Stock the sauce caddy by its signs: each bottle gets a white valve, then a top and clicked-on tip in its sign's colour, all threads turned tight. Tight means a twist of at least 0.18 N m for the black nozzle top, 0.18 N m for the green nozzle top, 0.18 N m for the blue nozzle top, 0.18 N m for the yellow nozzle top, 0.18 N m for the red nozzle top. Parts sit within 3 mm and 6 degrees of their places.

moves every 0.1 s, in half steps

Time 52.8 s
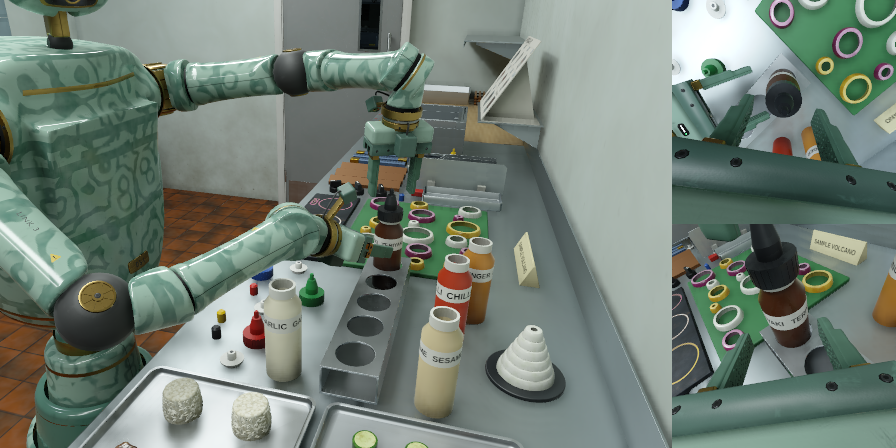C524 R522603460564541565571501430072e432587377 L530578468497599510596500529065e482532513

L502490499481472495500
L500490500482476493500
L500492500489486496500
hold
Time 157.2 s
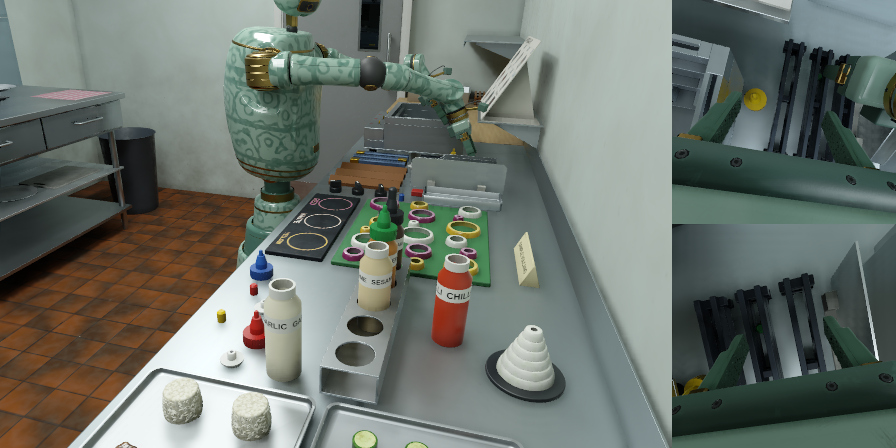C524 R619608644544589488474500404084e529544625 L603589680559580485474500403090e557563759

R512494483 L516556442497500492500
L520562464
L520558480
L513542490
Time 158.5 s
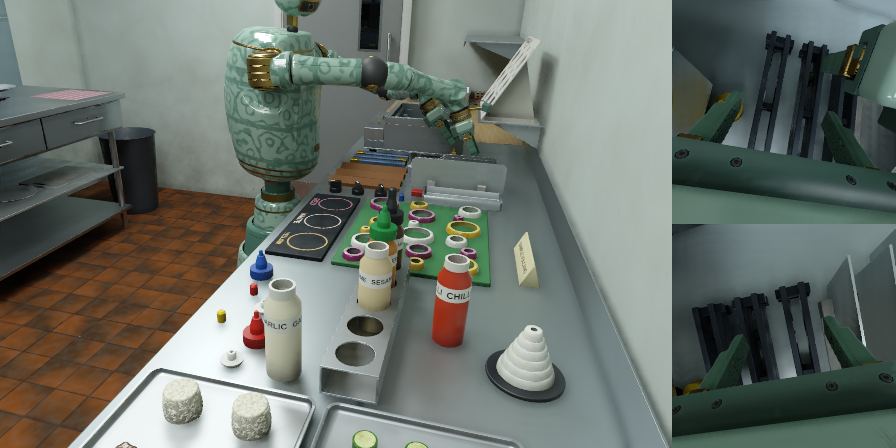C524 R620608642544589488474500403084e530543623 L607603673561578484474500403090e555571750

R482498461500508500500 L490498464500506500500 B501501516
R482496453500508500500 L488498459499508498500 B502502519
R480500450500508500500 L488500454499508498500 B502502521
R478500449498508501500 L488500451500508500500 B502502522
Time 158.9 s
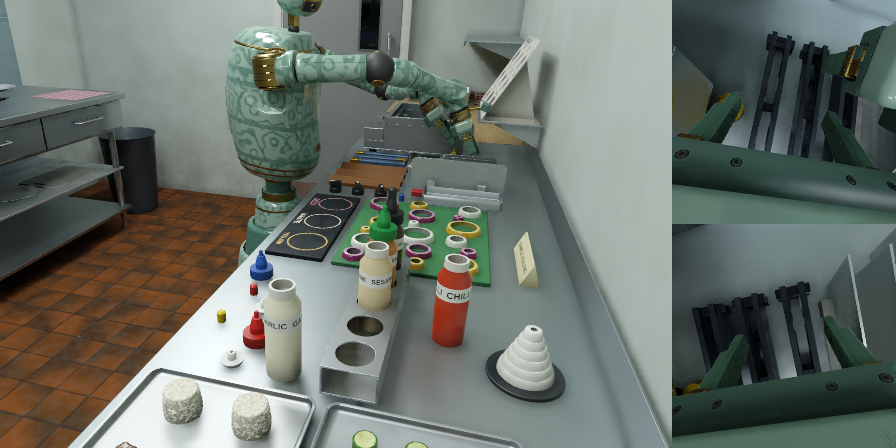C524 R620608642545589488474500404084e533540618 L608603673561578484474500403090e553571750

R476498445498510501500 L485498448500510500500 B502502522
R476498443501510502500 L484498449500510500500 B502502522
R479498446500508500500 L485498451500510500500 B502502522
R480500450500508500500 L488498454500508500500 B502501521
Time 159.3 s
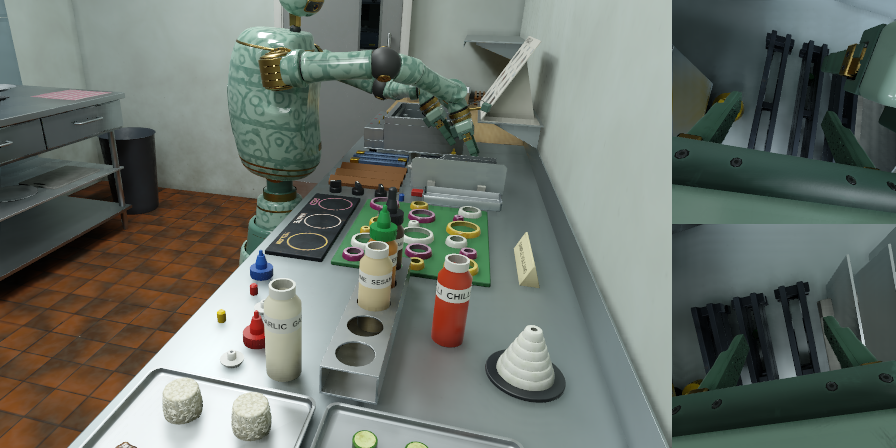C524 R620608642545589488474500403084e537536614 L607603673561578484474500404090e550570749

R482498456500508500500 L488498459499508498500 B502501519
R482498461500506500500 L490498464499506498500 B502501516
R486498468500504500500 L493498470500504500500 B501501513
R490498477500504500500 L494498479500504500500 B501501510
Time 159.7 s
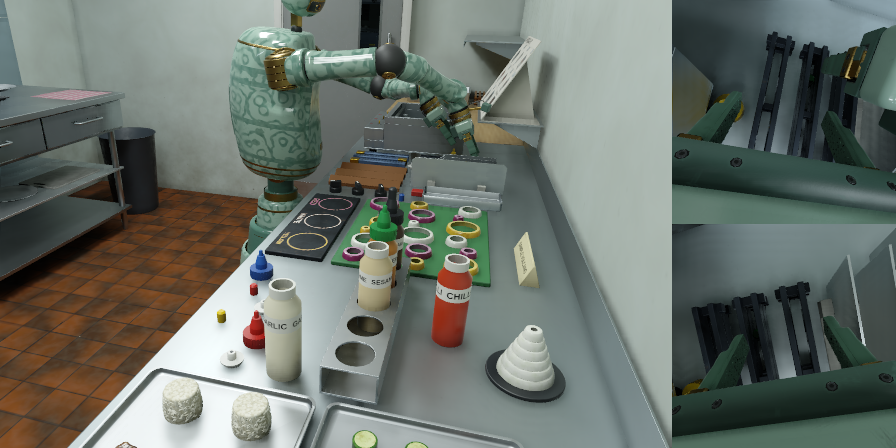C524 R620608642545589488474500403084e540534611 L608603673561578484474500403090e548570748

R493498485 L493498485 B501501507
R497498492
hold
hold
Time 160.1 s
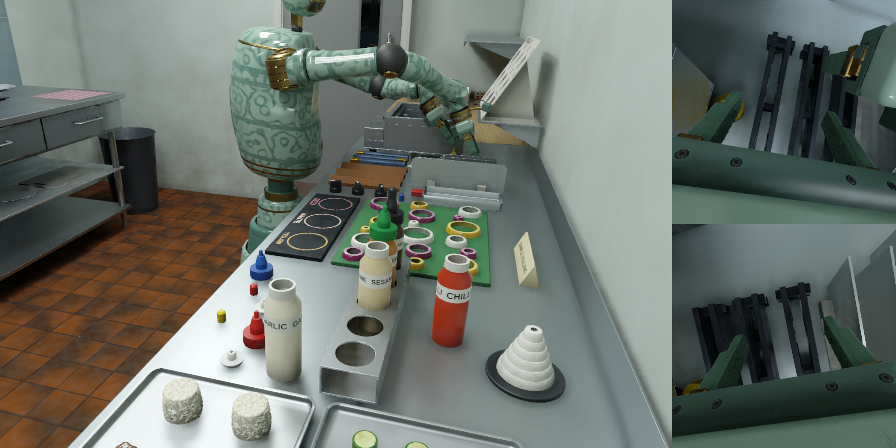C524 R620608642545589488474500403084e540533611 L608603673561577484474500403090e548570748

hold
hold
R507514500501500504500 L509516498
R515530496502500509500 L519534495
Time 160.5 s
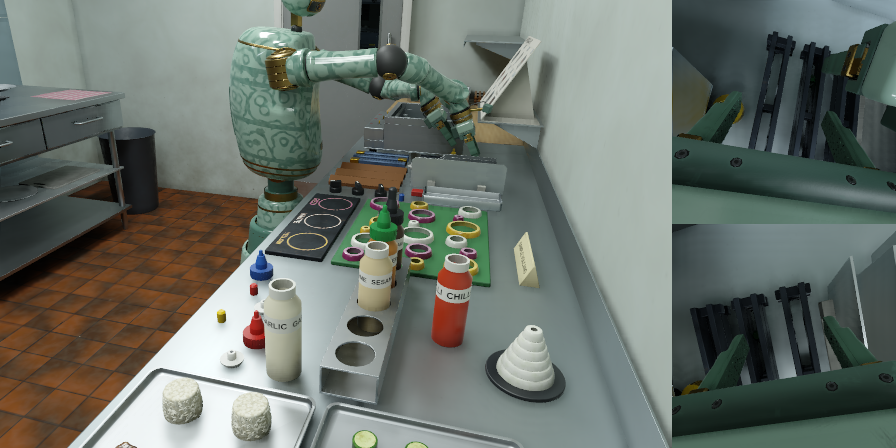C524 R621610642543590489474500403084e541534611 L609605673561578484474500403090e548570748

R521538494503500510500 L525548493
R519534498502500509500 L528548494
R510520500502500506500 L524544495
R503506500501500502500 L519538495
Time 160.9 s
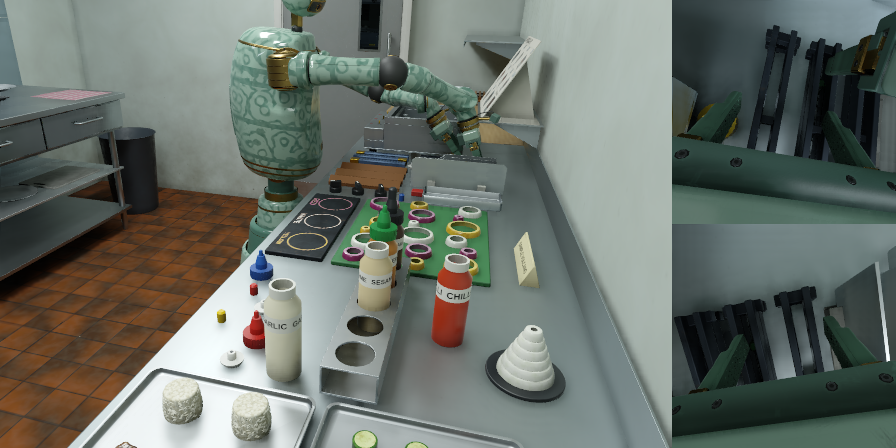C524 R625616641537592490474500403084e543542617 L615615672561578484474500403090e547573744

L510522497
hold
hold
hold
hold
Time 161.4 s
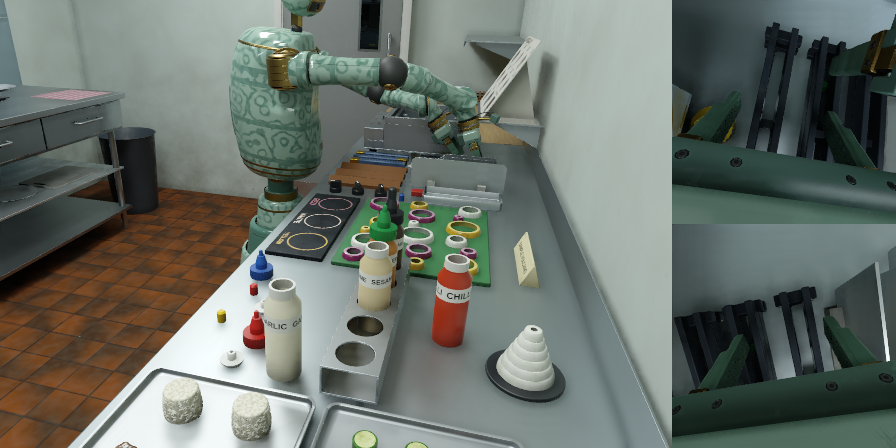C524 R625616641538592490474500403084e543542617 L615617671561577484474500403090e546574743

R502506499 L508508497
R504514499 L515516496
R504518499 L516520495500502500500
R504516499 L516518498
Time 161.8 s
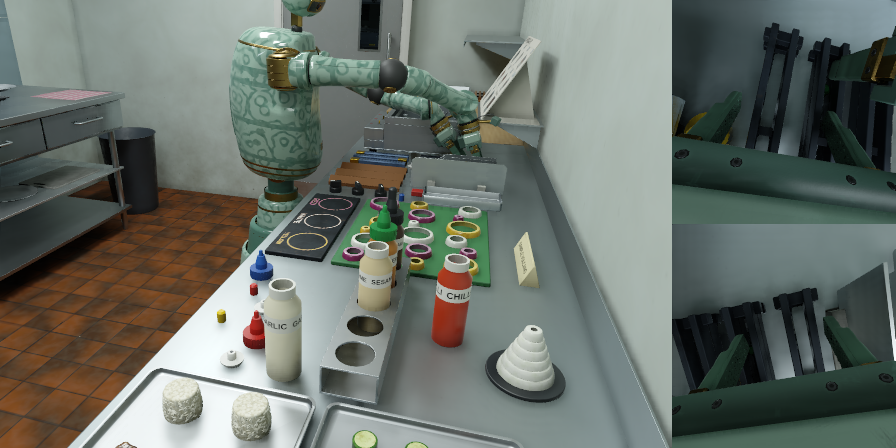C524 R626619641538592490474500403084e543544618 L618620671561578484474500403090e546574740

R504516499 L513516500
R504518499 L510514500
R504518499 L509514498
R504516499 L512514499
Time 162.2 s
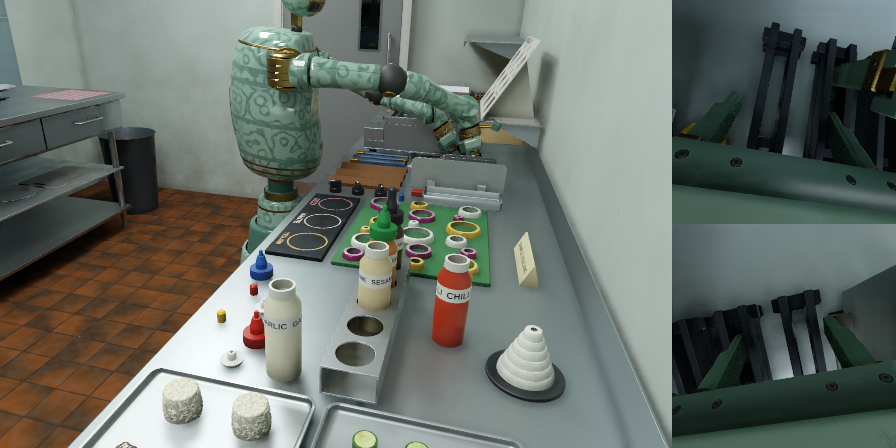C524 R626623641537592490474500403084e543548620 L621623670561578483473500404090e545574738

R503508500 L512514499
L510512497
L510514497
R499500498 L509512498
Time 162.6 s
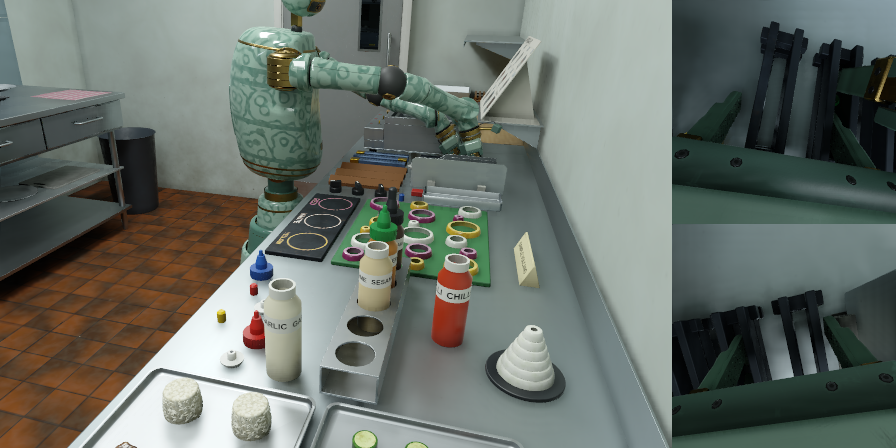C524 R627624641538592490474500403084e543549621 L623626670561578483473500404090e544574734

L504508499
hold
hold
R497498502 L503500500
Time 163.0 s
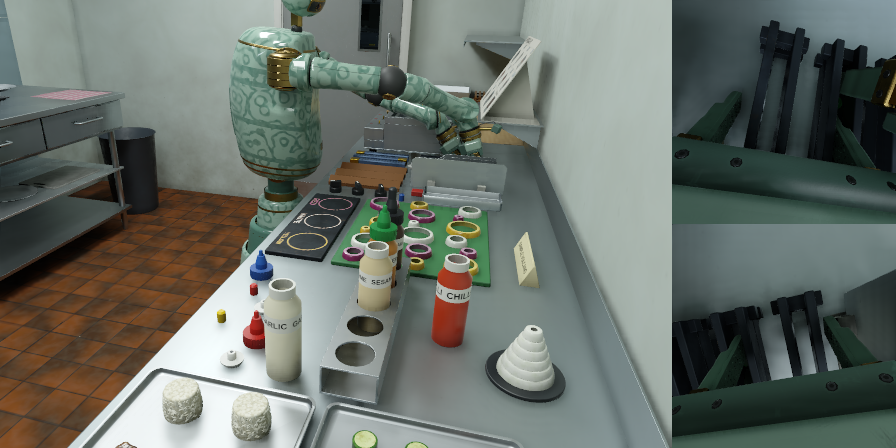C524 R627624641538592490474500403084e543549621 L624627670561578483474500404090e544574733

R494498502 L504500499
R493498500 L506500498
R496500501 L506500498
R496498501
